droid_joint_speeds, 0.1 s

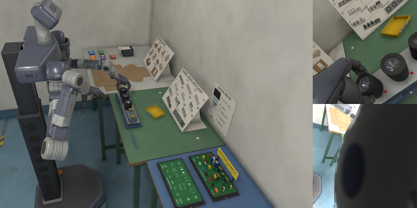R joints 98 64 -31 141 126 -108 0, 211 -230 367, 0 0 -100, 68 73 0, 96, tips 15 -12 123, 21 106 124, 4 106 125, -13 107 122, -28 104 102. L joints 83 49 -98 98 38 -53 18, 484 309 87, 0 -1 -100, -100 6 0, 48, tips 16 -15 124, 24 -79 125, 6 -79 125, -10 -43 56, -22 -42 51. Torso joints 658. Base. Camera 161 -1283 1106, 29 77 -57, 95 -31 7

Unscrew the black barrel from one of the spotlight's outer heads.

[-0.01, 0.00, -0.02, 0.00, -0.02, 0.01, 0.00, 0.00, 0.000, 0.000, 0.000, 0.000, 0.000, 0.000, 0.000, 0.000, 0.000, 0.000, 0.000, 0.000, 0.000, 0.000, 0.000, -0.62, -0.80, 0.51, 0.09, -1.82, -1.40, 2.05, 0.65, 0.000, 0.000, 0.000, 0.000, 0.000, 0.000, 0.000, 0.000, 0.000, 0.000, 0.000, 0.000, 0.000, 0.000, 0.000, 0.000, 0.000, 0.000, 0.00]
